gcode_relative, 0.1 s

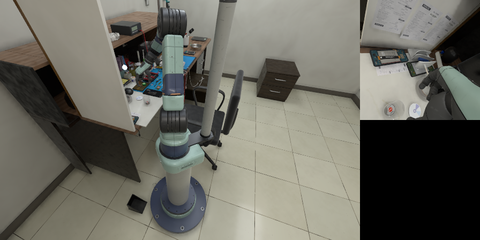R 36 -471 165, 0 0 -100, 100 0 0, 39, tips 15 9 124, 15 84 126, 6 44 74, -10 40 66, -21 39 60. Camera 214 477 698, -31 -66 -68, -91 42 0

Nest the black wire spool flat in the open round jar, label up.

M2
